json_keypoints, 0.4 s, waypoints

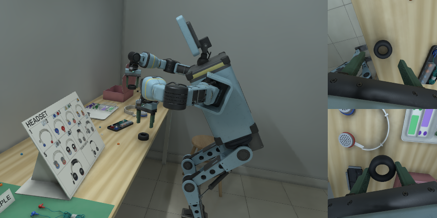R 616 -208 164, 1 1 -100, 95 32 1, 59. L 391 297 91, 0 0 -100, 89 -45 0, 80. Base. Camera 125 1550 586, 13 -94 -30, -98 -17 10
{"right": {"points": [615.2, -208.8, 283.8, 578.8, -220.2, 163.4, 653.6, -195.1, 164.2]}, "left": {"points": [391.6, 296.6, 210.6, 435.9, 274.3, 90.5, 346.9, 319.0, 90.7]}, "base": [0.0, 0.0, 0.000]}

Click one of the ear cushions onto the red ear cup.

{"right": {"points": [483.2, -204.8, 203.9, 450.6, -214.1, 83.7, 516.6, -193.3, 84.2]}, "left": {"points": [394.2, 288.4, 210.3, 438.0, 265.3, 90.2, 349.8, 311.6, 90.4]}, "base": [-0.2, -0.3, 0.000]}
